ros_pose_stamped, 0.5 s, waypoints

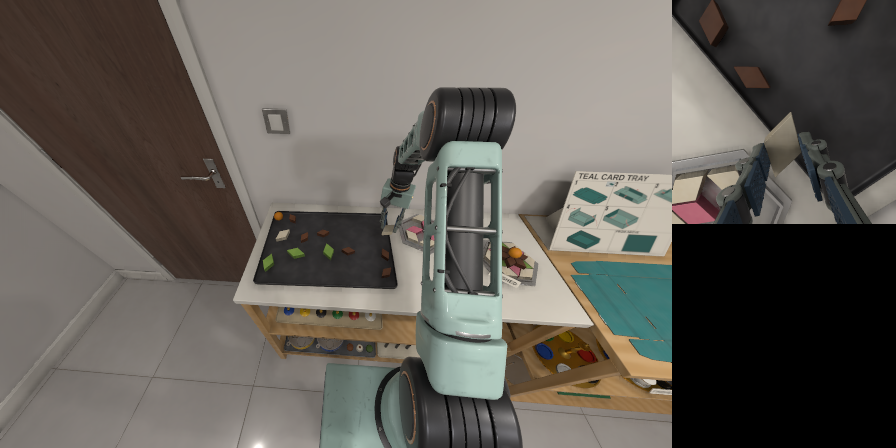R 588 -28 91, 0 0 -100, 38 93 -1, 34. Base. Camera 0 140 714, 68 4 -73, 6 -100 0
pose: {position: {x: 0.5877, y: -0.0283, z: 0.0915}, orientation: {x: -0.193, y: -0.981, z: 0.003, w: 0.001}}
gripper: {position: 0.0342}
base: {forward: 0.0000, left: 0.0000, turn_left: 0.000}

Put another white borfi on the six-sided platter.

pose: {position: {x: 0.6602, y: -0.1148, z: 0.0816}, orientation: {x: -0.028, y: -1.000, z: 0.004, w: -0.001}}
gripper: {position: 0.0324}
base: {forward: 0.0000, left: 0.0001, turn_left: 0.000}
